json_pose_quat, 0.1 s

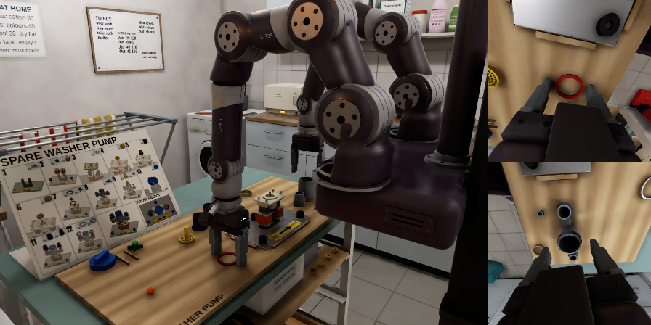R 386 -250 114, 0 0 -100, 99 15 0, 78. L 343 194 25, 0 0 -100, -100 -1 0, 70. Base. Camera -159 744 482, 61 -74 -29, -77 -63 -1
{"right": {"position": [0.386, -0.250, 0.114], "rotation": [0.001, -0.653, -0.757, 0.002], "gripper": 0.078}, "left": {"position": [0.343, 0.194, 0.025], "rotation": [0.002, 0.710, -0.705, 0.000], "gripper": 0.070}, "base": [0.000, 0.000, 0.000]}

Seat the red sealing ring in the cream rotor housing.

{"left": {"position": [0.344, 0.194, 0.025], "rotation": [0.002, 0.706, -0.708, -0.001], "gripper": 0.030}}
